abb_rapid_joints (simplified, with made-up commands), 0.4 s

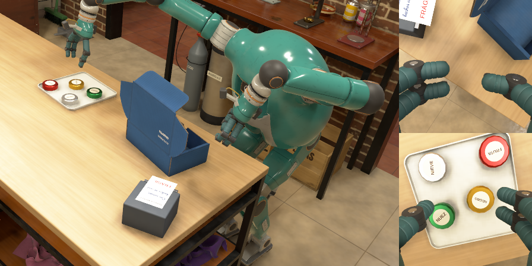R joints 138 87 -102 72 -75 79 -74, 631 -450 941, 25 -1 -97, -6 -100 0, 68, tips 0 -43 146, 12 41 147, -12 41 146. L joints 147 87 -98 89 -58 78 -107, 582 265 1017, 23 -34 -91, -76 -65 5, 31, tips 0 25 130, 12 -23 131, -12 -23 131. Torso joints 330. Base. Camera 1415 978 1716, -61 -58 -54, -75 64 15
T_ROB_R: MoveAbsJ [137.7,86.5,-102.4,71.9,-74.7,78.8,-74.1], v10, fine, tool0;
T_ROB_R: g_MoveTo 67.7;
T_ROB_R: Set_thumb [0.0,-43.4,145.7];
T_ROB_R: Set_index [11.5,41.5,146.7];
T_ROB_R: Set_middle [-11.5,41.4,146.5];
T_ROB_L: MoveAbsJ [147.2,86.6,-98.3,88.9,-57.8,77.5,-106.6], v10, fine, tool0;
T_ROB_L: g_MoveTo 30.7;
T_ROB_L: Set_thumb [0.0,24.6,129.5];
T_ROB_L: Set_index [11.5,-23.2,130.7];
T_ROB_L: Set_middle [-11.5,-23.2,130.7];
Set_torso [330.0];
Set_base [0.0,0.0,0.0];

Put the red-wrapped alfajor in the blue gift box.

T_ROB_R: MoveAbsJ [136.3,84.0,-103.3,68.7,-76.4,78.2,-65.4], v50, fine, tool0;
T_ROB_R: g_MoveTo 67.8;
T_ROB_R: Set_thumb [0.0,-42.8,145.9];
T_ROB_R: Set_index [11.5,41.8,146.7];
T_ROB_R: Set_middle [-11.5,41.7,146.5];
T_ROB_L: g_MoveTo 30.5;
T_ROB_L: Set_thumb [0.0,24.4,129.5];
T_ROB_L: Set_index [11.5,-23.3,130.9];
T_ROB_L: Set_middle [-11.5,-22.7,130.8];
Set_base [-0.1,0.0,0.0];
